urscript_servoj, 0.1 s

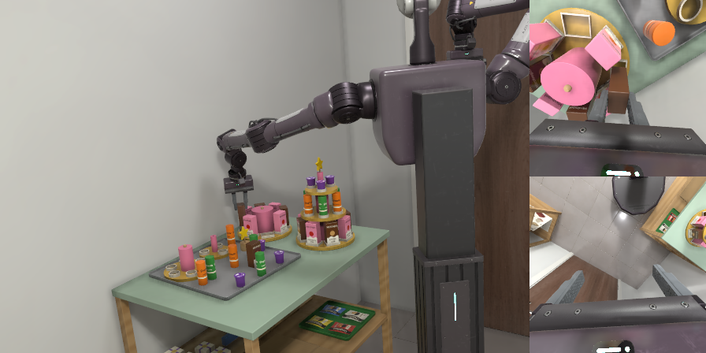R joints -5 144 37 117 -78 58 144, 374 -236 522, 0 0 -100, 0 100 0, 110. L joints 50 60 -45 44 -70 -15 68, 524 597 125, 21 2 -98, -12 99 0, 29. Torso joints 838. Base. Camera -1534 467 730, 97 1 -23, -1 -99 -10
servoj([-0.0842, 2.5066, 0.6384, 2.0377, -1.3663, 1.0041, 2.5197]) # right
rq_move(0) # right
servoj([0.8646, 1.0558, -0.7872, 0.7696, -1.2206, -0.2540, 1.1855]) # left
rq_move(188) # left
set_torso([0.838])
set_base([0.000, 0.000, 0.0000])

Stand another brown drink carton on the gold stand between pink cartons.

servoj([-0.0850, 2.5064, 0.6362, 2.0368, -1.3661, 1.0031, 2.5175]) # right
servoj([0.8486, 1.0336, -0.7956, 0.7368, -1.1804, -0.2450, 1.1630]) # left
rq_move(195) # left
set_base([0.000, 0.000, -0.0003])
